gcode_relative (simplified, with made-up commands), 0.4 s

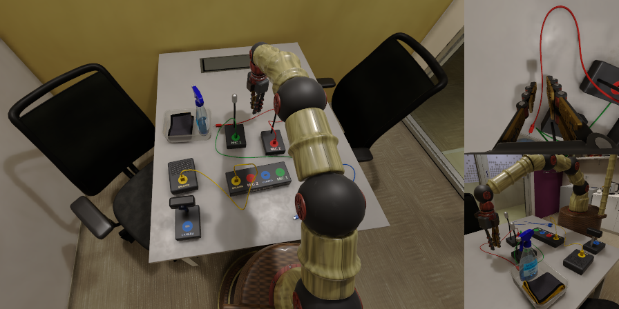R 798 127 74, -1 -1 -100, -83 -56 1, 22. Base. Head 3 58. Camera 51 197 854, 52 3 -85, 5 -100 0

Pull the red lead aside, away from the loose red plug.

G91 G1 X-0.4 Y-0.5 Z-4.2
